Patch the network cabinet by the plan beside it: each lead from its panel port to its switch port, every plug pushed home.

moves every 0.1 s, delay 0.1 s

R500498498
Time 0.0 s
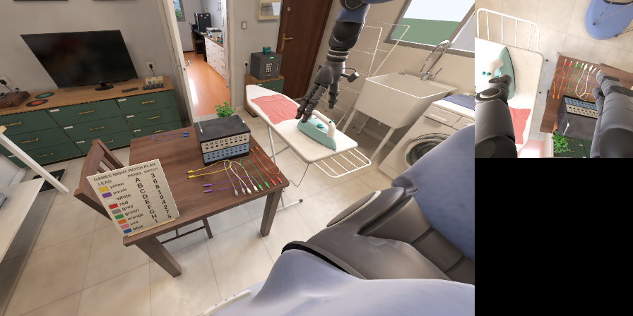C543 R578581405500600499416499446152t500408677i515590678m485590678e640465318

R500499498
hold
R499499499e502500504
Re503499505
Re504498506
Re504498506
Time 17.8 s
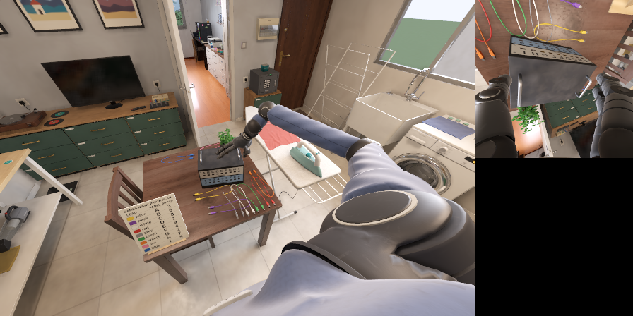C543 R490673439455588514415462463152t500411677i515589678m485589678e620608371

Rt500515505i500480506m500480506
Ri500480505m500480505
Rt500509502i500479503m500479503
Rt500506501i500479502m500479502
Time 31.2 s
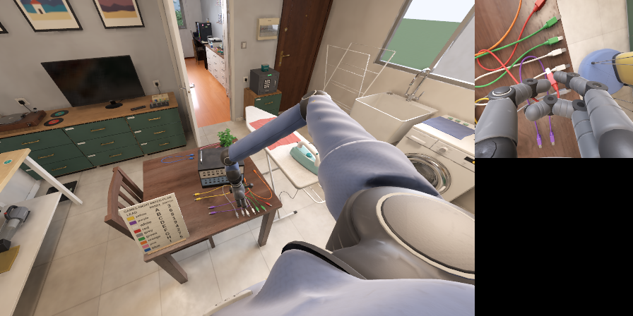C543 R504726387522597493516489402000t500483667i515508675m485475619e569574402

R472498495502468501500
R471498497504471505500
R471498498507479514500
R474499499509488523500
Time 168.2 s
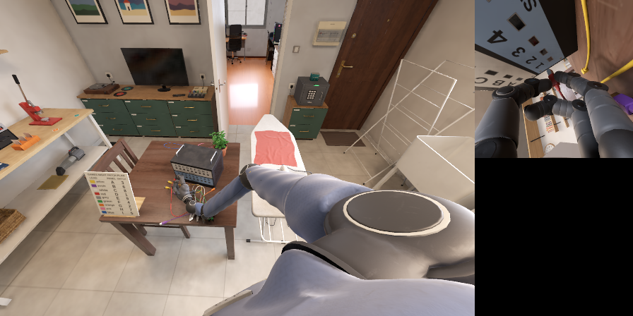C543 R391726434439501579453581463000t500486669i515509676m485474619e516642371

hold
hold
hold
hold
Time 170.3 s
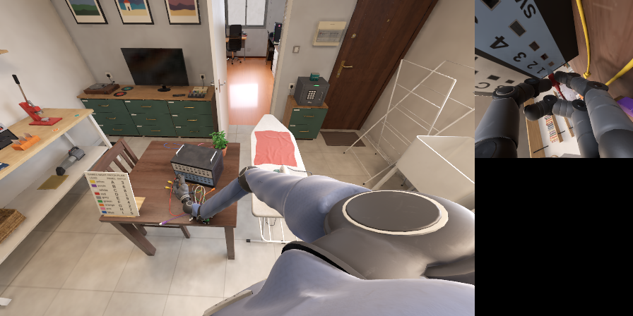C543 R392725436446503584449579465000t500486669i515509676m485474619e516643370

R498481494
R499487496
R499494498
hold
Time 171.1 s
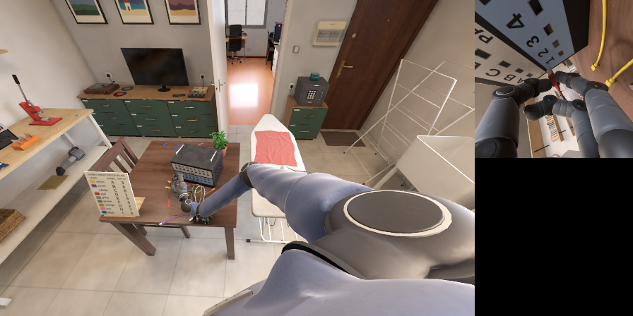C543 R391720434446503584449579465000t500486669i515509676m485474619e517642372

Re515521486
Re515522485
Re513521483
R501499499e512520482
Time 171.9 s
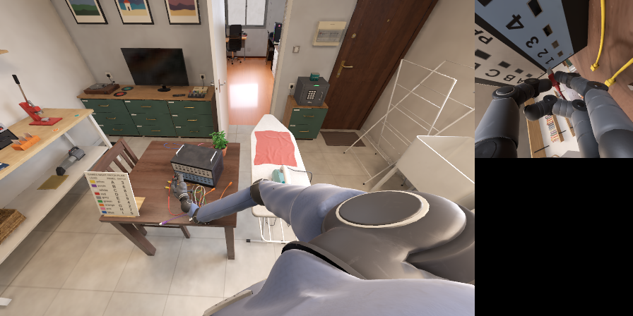C543 R391720435446503584449579465000t500486669i515509676m485474619e529658358

Re507519479
R500499498e506519478
Re505518477
Re504518476
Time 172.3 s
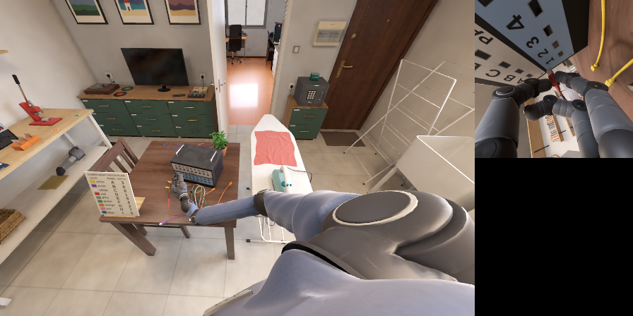C543 R391720435446502584449579465000t500486669i515509676m485474619e532666350

R500499498e503517476
Re502517476
R501499499e501516475
Re500515475
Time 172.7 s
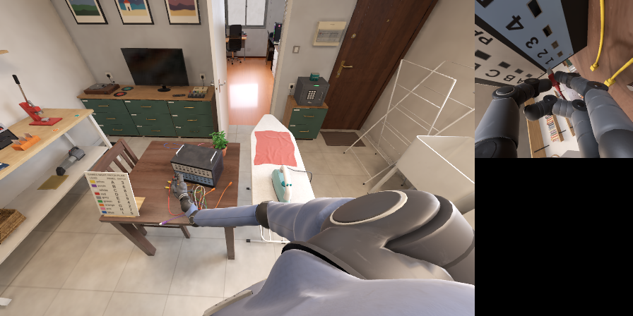C543 R391720435446502584449579465000t500486669i515509676m485474619e534673340

R500499498e498514475
Re498510483
hold
hold
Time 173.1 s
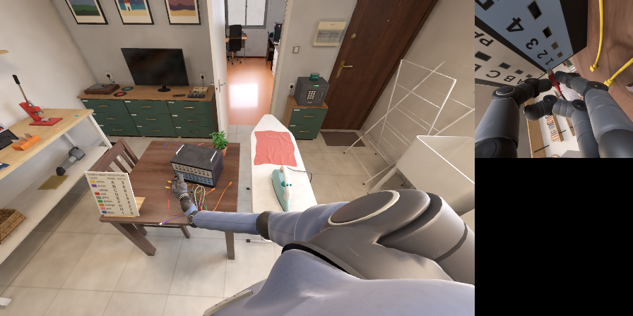C543 R391720435446502584449579466000t500486669i515509676m485474619e534677333

hold
R500504499499501500500
R500510499499502500500
R500513499499503501500
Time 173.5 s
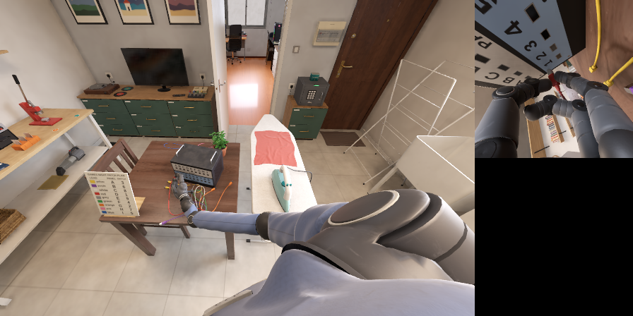C543 R391722435447503585448578465000t500486669i515509676m485474619e532678331

R501512499499503501500
R501511499499503500500
R501510500499502500500
R500506500
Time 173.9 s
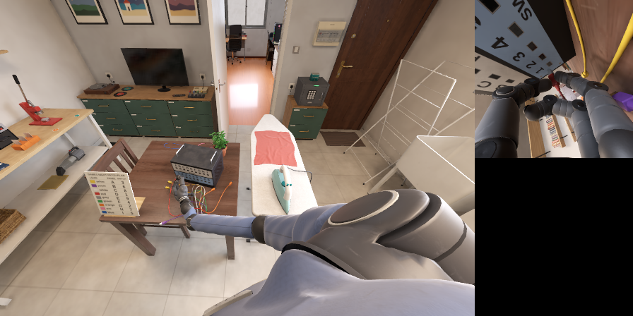C543 R392728435450504587447578466000t500486669i515509676m485474619e528679329

R500502499500501500500
R500499498
hold
hold
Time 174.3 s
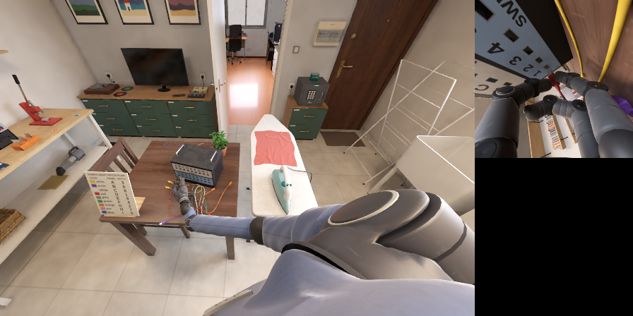C543 R392729435451504587446577467000t500486669i515509676m485474619e527679328

hold
R499498501499499498500
R499497503498499497500
R500496504498499497500
R500497503499499498500
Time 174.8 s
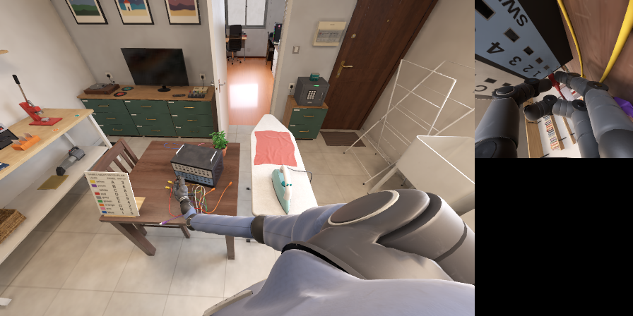C543 R392729436451507587449578465000t500486669i515509676m485474619e529678330

R500497502499499498500
hold
hold
hold
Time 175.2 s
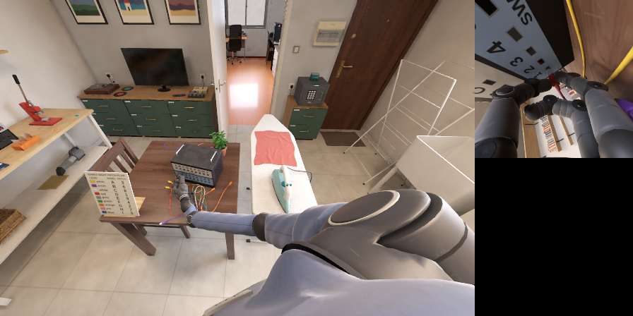C543 R392728437450509586451579463000t500486669i515509676m485474619e530678331

R500498499
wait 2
R500498500501499501500
R501498502502498501500
R501499502
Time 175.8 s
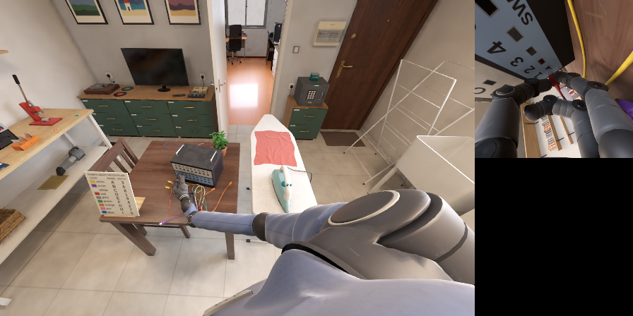C543 R392728438449507586451579464000t500486669i515509676m485474619e530678332

R499499501
R499498499
R501497499
R502498499
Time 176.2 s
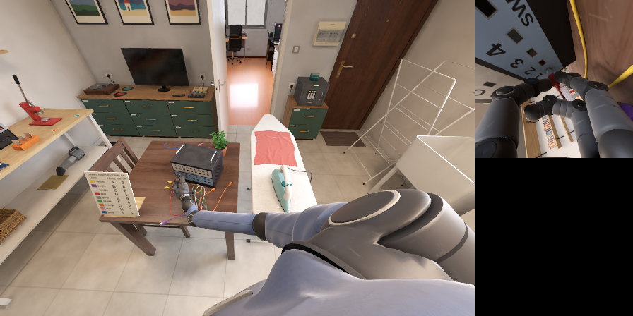C543 R392728438448507585451579464000t500486669i515509676m485474619e531677332

R502499499
R500500500
hold
R498498500
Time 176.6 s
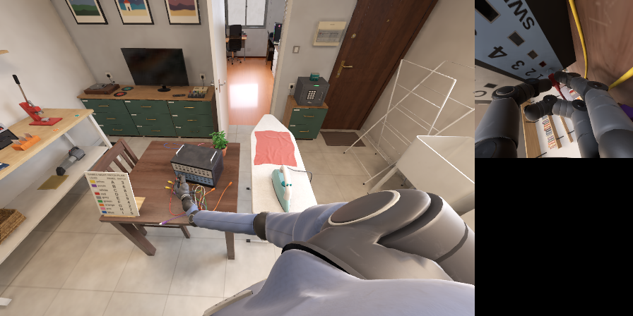C543 R392728439448507585451579464000t500486669i515509676m485474619e530677332

R498498500
R499497500500500499500
R501497500499500497500
R502498500500500499500
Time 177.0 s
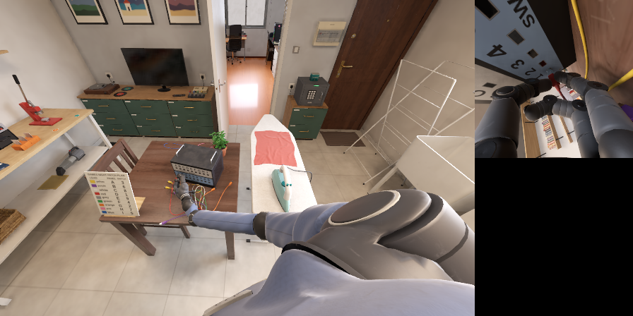C543 R392728439449508585452580463000t500486669i515509676m485474619e531677333

R502499500501500503500
R501499500502500504500
R500499501501500504500
R500499501500500501500
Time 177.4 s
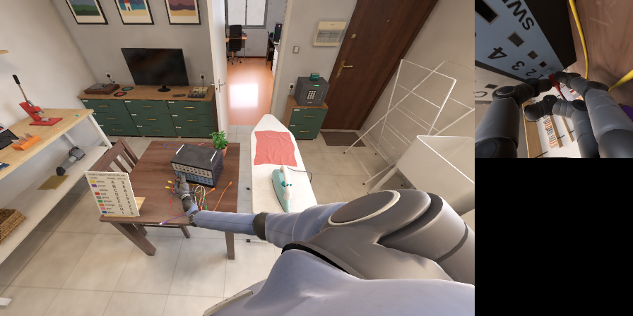C543 R392728439448505585449578464000t500486669i515509676m485474619e530678332

R500498501500500498500
hold
hold
R500498501500500499500
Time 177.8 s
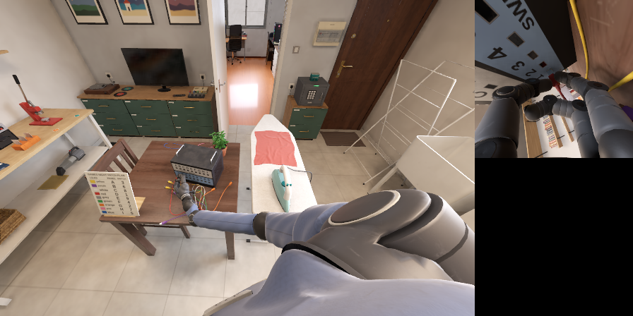C543 R392728439448506585450579464000t500486669i515510676m485474619e530677332

hold
hold
hold
R499498502499500497500
R499498503499500495500
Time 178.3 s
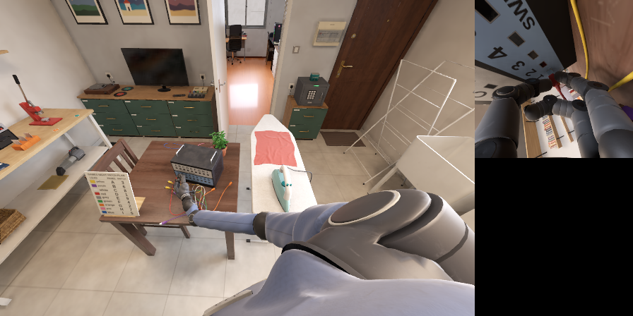C543 R392728439448507585451579464000t500486669i515510676m485474619e531677333

R501498503501501500500
R502499503502501506500
R500499504501500501500
R500498504499500494500
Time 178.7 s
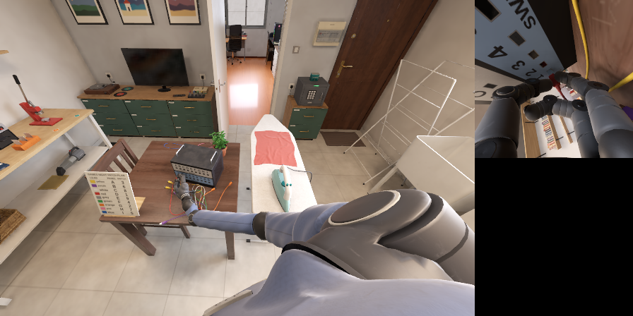C543 R392728440449506586449578464000t500486669i515510676m485474619e530677332

R501498505500500498500
R502499505501500505500
R501499505501500503500
R500499506500500499500
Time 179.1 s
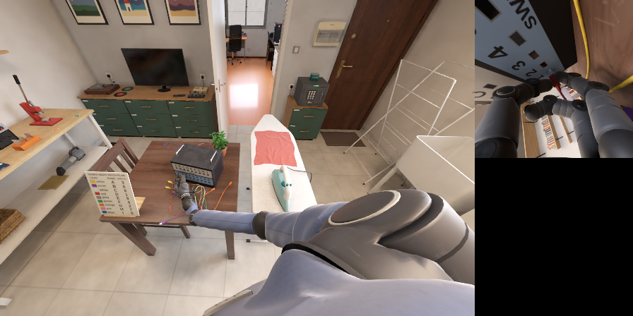C543 R392728440448506585449578464000t500487668i515510676m485474619e530677332

R500499506500500498500
hold
hold
R501499503503501504500
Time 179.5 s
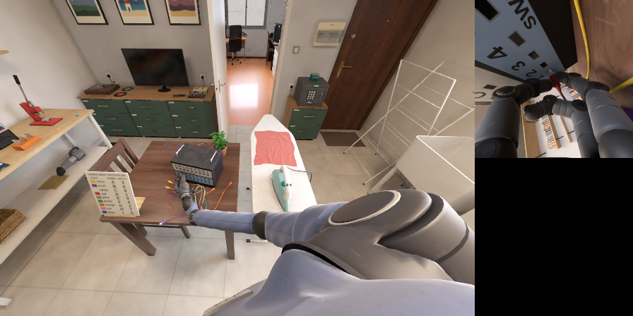C543 R392728440448507585451579464000t500487668i515511675m485474619e530677333

R501499501505501508500
R501499500504500505500
R501498500501500499500
R500498499500500500500
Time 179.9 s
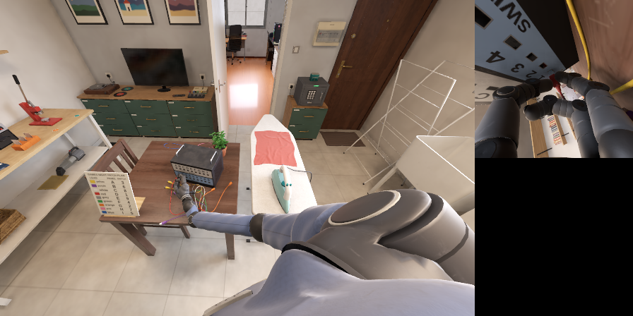C543 R392728440449500586446577467000t500487668i515511676m485474619e527678331

hold
hold
hold
hold
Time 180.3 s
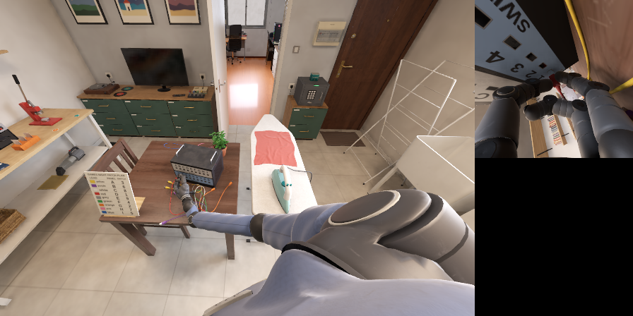C543 R392728440449501586446577467000t500487668i515511676m485474619e527678330

hold
R499498500501500501500
R499498500501500502500
R500499501
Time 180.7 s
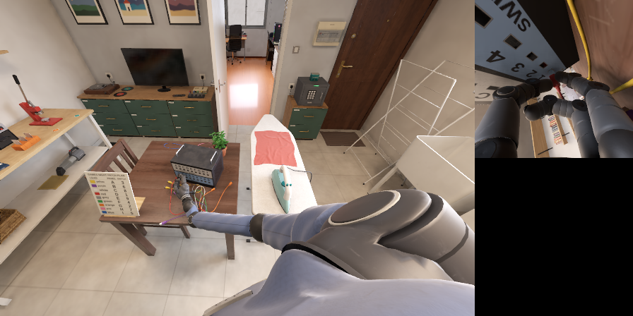C543 R392727440449499586444576467000t500487668i515511676m485474619e525678331

R501501501500500499500
R501501502501500499500
R500501502501500501500
R501501503500500500500
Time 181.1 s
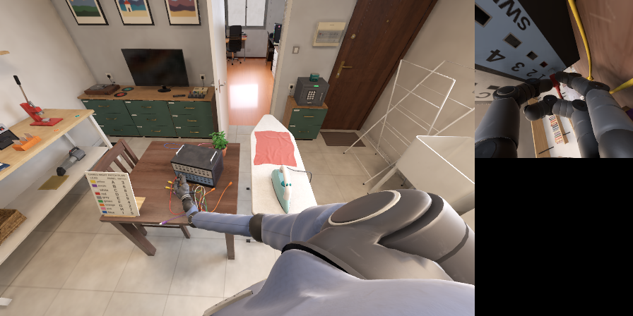C543 R391727442448499586444576467000t500487669i515512676m485474619e524678332

R499501499
hold
hold
hold
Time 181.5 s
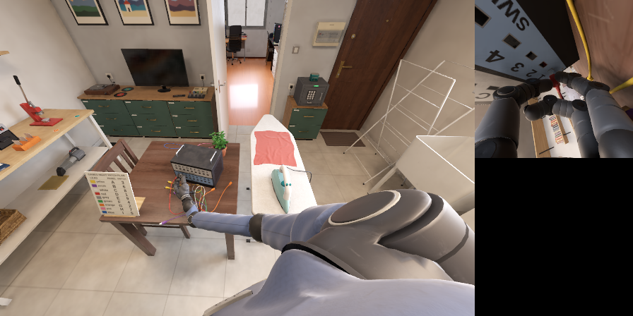C543 R391728441448500586444576467000t500487669i515511675m485474619e525678331

hold
R499499499500500500500e500502495
Re499507487
Re498509481
R501497498e496509478
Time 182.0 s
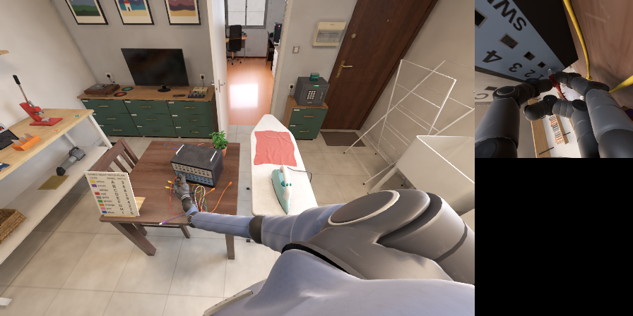C543 R391728440448500586444576467000t500487669i515510675m485474619e526680325

Re494508477
Re492507478
Re491507479
Re490506479
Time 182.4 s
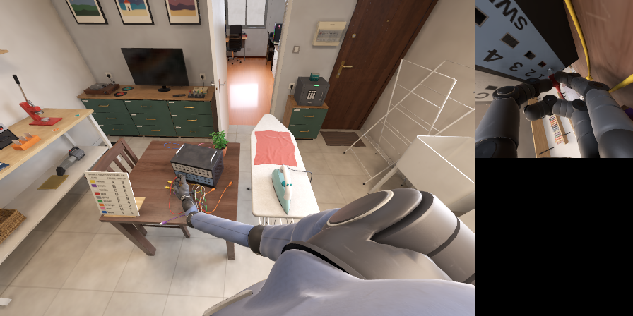C543 R392727440448500586444576467000t500487669i515510675m485474619e524684316

Re489505479
Re489504481
hold
hold
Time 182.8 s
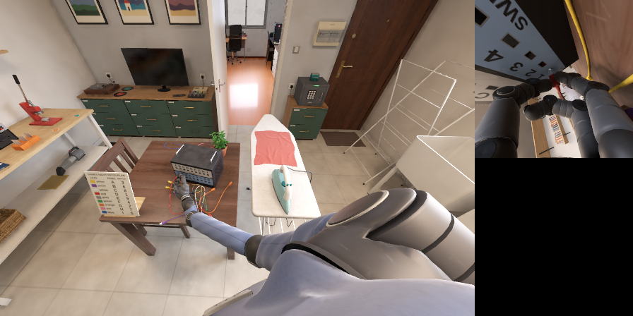C543 R392727440448500586444576467000t500487669i515510675m485474619e521686308

hold
R501499500
hold
R500499501501500501500
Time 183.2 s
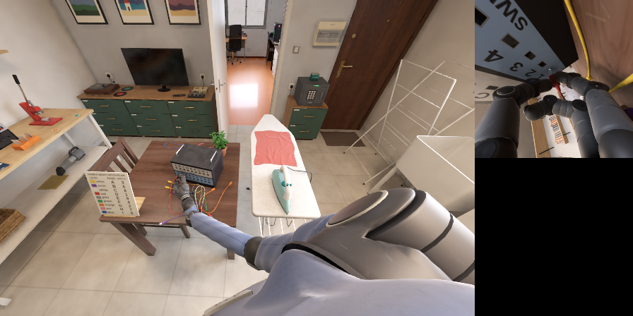C543 R392727440448500586444576467000t500487669i515510675m485474619e521686308

hold
R500499501500500499500
R500499502499500498500
R501500502500500500500
